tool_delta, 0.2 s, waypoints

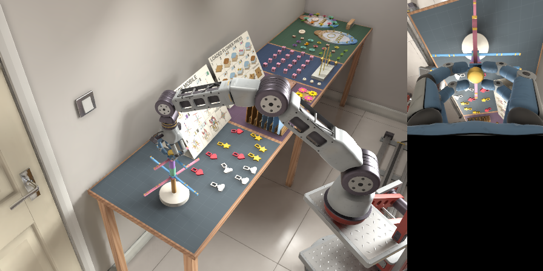R -126 1014 1083, 0 100 0, -71 0 71, 21, tips 19 -19 131, 18 19 131, -18 19 131, -18 -19 130. Base. Camera 2047, 0 64 76, 100 0 0

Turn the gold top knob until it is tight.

R500500500500500443499t500499500i500500500m500500500r500500500 B500500500
